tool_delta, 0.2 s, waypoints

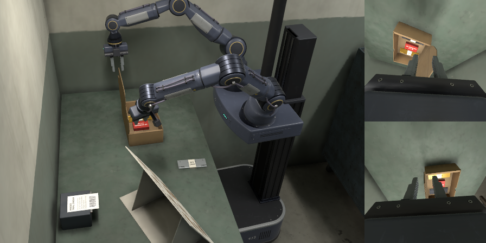R -269 1082 1730, 7 98 -16, 97 -3 23, 32. L -129 1087 1343, -19 88 43, -86 7 -51, 32. Base. Camera 1307, 3 63 78, 100 -4 0

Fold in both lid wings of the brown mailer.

R500501499500500500500 L491516501507499517500
